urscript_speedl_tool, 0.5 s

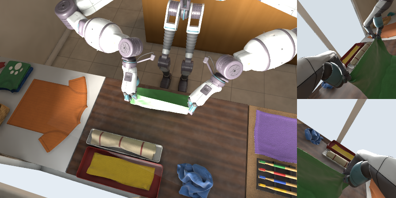R -130 834 437, -2 100 -4, -26 -4 -97, 0, tips 20 50 153, 32 61 154, 6 61 155. L 155 834 365, -16 98 -11, 69 20 70, 0, tips 14 -57 150, 30 -55 152, 7 -67 158. Base. Camera 1812, -6 89 45, 100 7 0

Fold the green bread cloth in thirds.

speedl(in_tool([-0.006, 0.044, 0.039, -0.05, 0.01, 0.00]), a=5) # right
rq_move(255) # right
set_thumb([0.000, 0.000, 0.000]) # right
set_index([0.000, 0.000, 0.000]) # right
set_middle([0.000, 0.000, 0.000]) # right
speedl(in_tool([-0.018, -0.031, 0.045, 0.04, -0.02, 0.00]), a=5) # left
rq_move(255) # left
set_thumb([0.000, 0.000, 0.000]) # left
set_index([0.000, 0.000, 0.000]) # left
set_middle([0.000, 0.000, 0.000]) # left
set_base([0.000, 0.000, 0.000])
